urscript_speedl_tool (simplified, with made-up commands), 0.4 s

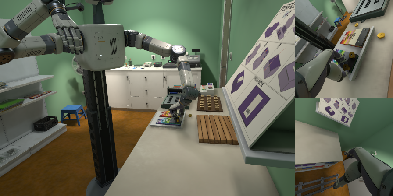R -283 35 775, 0 100 0, 64 0 -77, 96, tips 15 -12 123, 21 106 124, 4 106 125, -13 107 122, -28 104 102. L 172 505 1151, 0 100 0, 62 0 -78, 16, tips 16 -31 124, 25 -64 126, 6 -60 124, -10 -43 56, -22 -42 51. Base. Camera 559, -1 29 96, 100 5 0

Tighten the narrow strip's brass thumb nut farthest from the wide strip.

right: speedl(in_tool([0.000, 0.000, 0.000, 0.00, 0.00, 0.00]), a=5)
right: rq_move(0)
right: set_thumb([0.000, 0.000, 0.000])
right: set_index([0.000, 0.000, 0.000])
right: set_middle([0.000, 0.000, 0.000])
right: set_ring([0.000, 0.000, 0.000])
right: set_little([0.000, 0.000, 0.000])
left: speedl(in_tool([0.000, -0.001, -0.001, 0.00, 0.00, 0.08]), a=5)
left: rq_move(253)
left: set_thumb([-0.003, 0.000, -0.002])
left: set_index([-0.001, 0.003, -0.001])
left: set_middle([0.000, 0.000, 0.000])
left: set_ring([0.000, 0.000, 0.000])
left: set_little([0.000, 0.000, 0.000])
set_base([0.000, 0.000, 0.000])
